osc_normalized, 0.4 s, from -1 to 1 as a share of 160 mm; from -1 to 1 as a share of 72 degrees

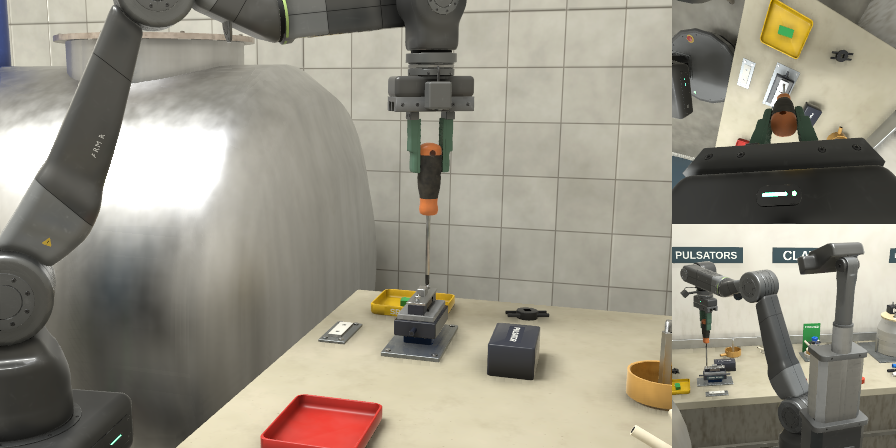R 590 211 251, 0 0 -100, 94 35 0, 31. Camera 661 -903 367, -18 97 -18, 98 18 0

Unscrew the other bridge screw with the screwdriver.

[-0.010, 0.001, -0.001, 0.006, 0.003, -0.681, 0.73]
